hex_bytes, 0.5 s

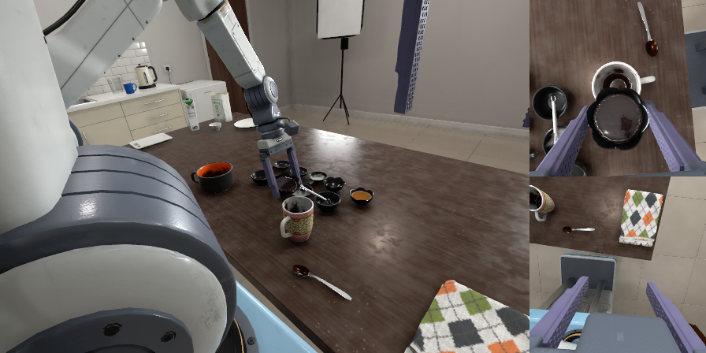R 160 64 217, 0 100 0, 70 0 -72, 80. L 24 347 576, 18 96 -22, -76 -1 -65, 70. Camera 492, -5 47 88, 99 10 0

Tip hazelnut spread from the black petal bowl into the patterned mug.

8007FF8008008008000008278098068014027FC406
